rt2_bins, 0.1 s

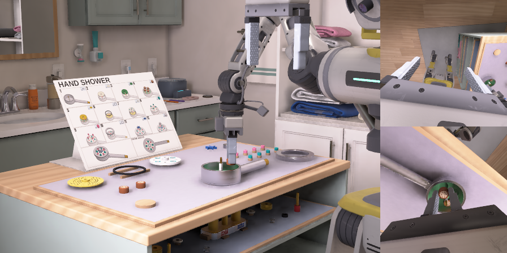R 120 -447 74, 0 0 -100, 50 87 0, 24. L 401 44 377, 0 0 -100, 0 -100 0, 110. Base. Camera 1066 803 442, -54 -83 -18, -84 54 0

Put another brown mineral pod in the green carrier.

0 128 128 126 128 128 128 212 128 128 128 128 128 128 0 128 128 128
